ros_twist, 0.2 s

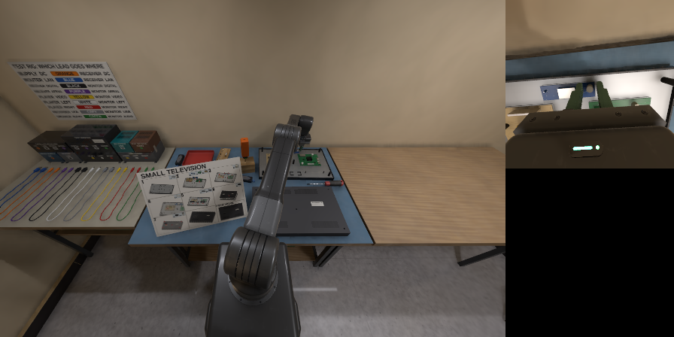R 814 -305 40, 18 -1 -98, -2 -100 0, 25. Base. Head 0 45. Camera -85 -1 757, 71 0 -71, 0 -100 0

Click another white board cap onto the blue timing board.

twist: {linear: {x: -0.004, y: 0.002, z: 0.053}, angular: {x: 0.00, y: 0.00, z: 0.00}}
gripper: {position: 0.025}
cmd_vel: {linear: {x: 0.000, y: 0.000}, angular: {z: 0.00}}
head: {pan: 0.00, tilt: 0.00}
